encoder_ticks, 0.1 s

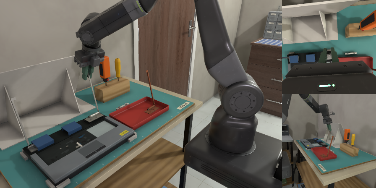R joints -29 33 84 -15 44 38, 609 190 1010, 37 0 -93, 0 -100 0, 14. Torso joints 449. Base. Camera -119 666 1325, 60 -67 -43, -75 -67 -1
1715,2427,3009,1877,2548,2485,14,449,0,0,2048

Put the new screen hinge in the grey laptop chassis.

1715,2430,3010,1877,2544,2486,0,449,0,0,2048
